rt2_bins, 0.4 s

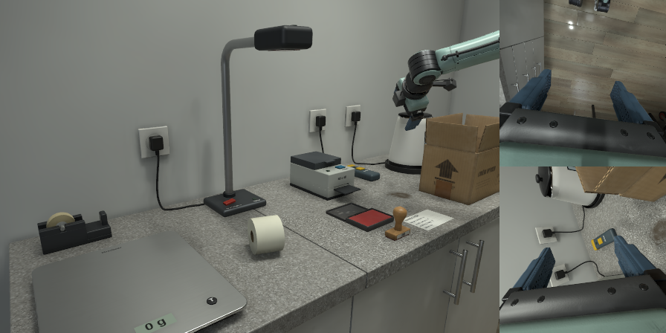R -41 -603 265, -60 -56 -58, 18 61 -77, 94. L 297 -5 303, 0 0 -100, 0 100 0, 94. Camera 936 14 403, -53 -80 -28, -83 56 -1

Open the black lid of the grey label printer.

0 174 85 117 75 137 176 0 128 128 128 128 128 128 0
